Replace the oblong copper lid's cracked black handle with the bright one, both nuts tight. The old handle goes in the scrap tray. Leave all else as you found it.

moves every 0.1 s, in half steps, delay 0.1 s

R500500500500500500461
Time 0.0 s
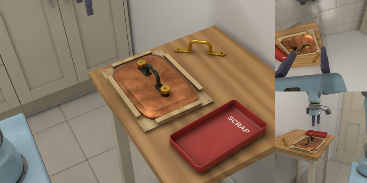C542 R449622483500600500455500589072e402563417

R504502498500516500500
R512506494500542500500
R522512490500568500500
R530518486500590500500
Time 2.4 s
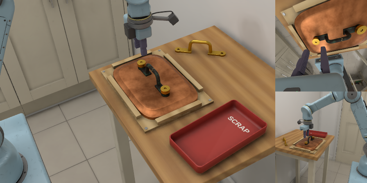C542 R490655463500600500539500408033e423572431

R494518500500526500500
R492528500500532500500e492506526
R492534500500530500500e488510542
R494534502500518500500e492512540
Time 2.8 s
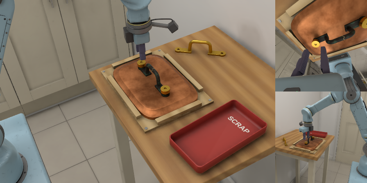C542 R489660463500600500520500402033e422573434

R498530500e498512530
R500528500e502512522
R500524500e502510518
R500518502e500508518
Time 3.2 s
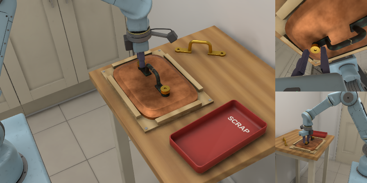C542 R489666463500600500515500401033e422576441

R500512506e500508516
R500506504
hold
R498500500500500500482
hold
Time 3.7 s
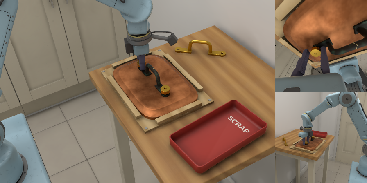C542 R489669464500600500515500401033e422577444

hold
hold
hold
hold
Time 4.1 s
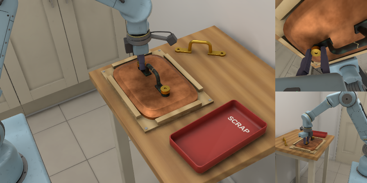C542 R489669464500600500515500401024e421577444

hold
hold
R504500500500474500500e500504508
R506500502500444500500
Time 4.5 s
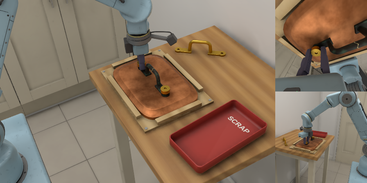C542 R489669464500600500517500402023e421577444

R510500504500416500500
R510500508500394502500
R510500510500386502500
R508500512500386500500
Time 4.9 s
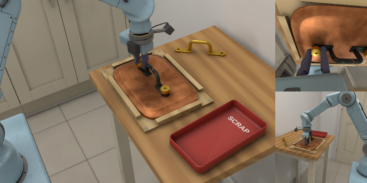C542 R491668465500600500575500434023e424577441

R504500514500386500500
R502500514500386502500
R498500514500386502500
R496500514500384500500
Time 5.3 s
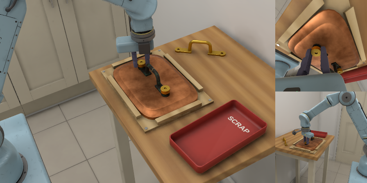C542 R491668467500600500599500515023e428577436

R494500514500386502500
R492500512500386502500
R488500510500386500500
R488500506500384500500
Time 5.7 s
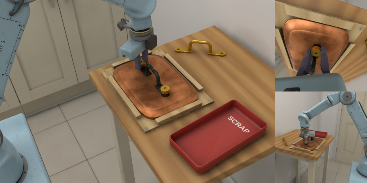C542 R490668469500600500553500585023e431577432

R486500504500384502500
R486500502500386502500
R486500498500388500500
R488500496500390500500
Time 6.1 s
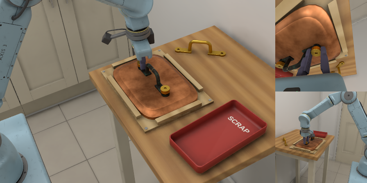C542 R488668470500600500469500595023e433576427

R490500494500392500500
R490500492500392500500
R492500490500390500500
R496500488500390500500
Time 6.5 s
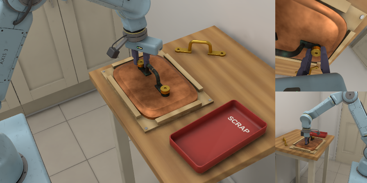C542 R486668468500600500409500541023e435576421

R498500488500392500500e518504466
R500500488500392500500
R504500488500392500500
R506500490500394500500
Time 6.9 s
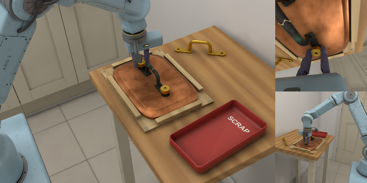C542 R486668466500600500408500461023e438576414

R508500492500396500500
R510500494500398500500
R510500496500396500500
R512500498500396500500
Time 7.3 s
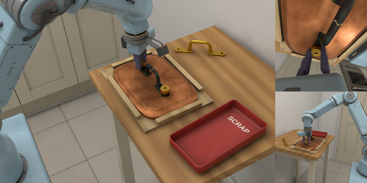C542 R487668464500600500463500407023e443578409

R512500500500398500500e530522472
R512500502500408500500e532524470
R510500502502424500500
R506500502502456500500
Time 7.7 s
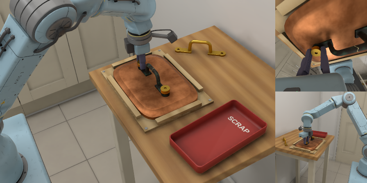C542 R489668464500600500533500406023e448583403

R502500502500486500510
R500500502500498500509
hold
hold
